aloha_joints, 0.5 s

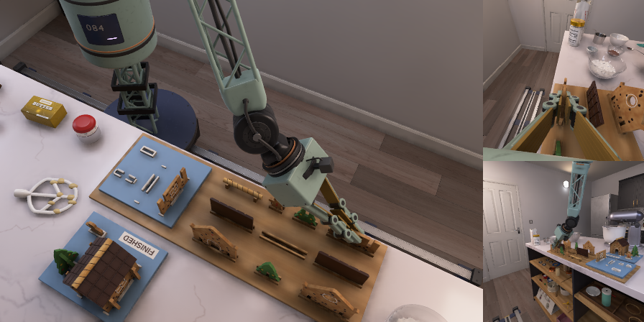R joints -32 60 87 -62 -22 42, 901 682 64, 37 63 -68, 86 -51 0, 7. Torso joints 258. Base. Camera 1246 427 892, -55 2 -84, 4 100 0
[-0.562, 1.044, 1.518, -1.091, -0.386, 0.727, 0.04, 0.258, 0.000, 0.000, 0.000]

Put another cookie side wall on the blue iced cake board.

[-0.562, 1.000, 1.525, -1.178, -0.370, 0.821, 0.04, 0.258, 0.000, 0.000, 0.000]
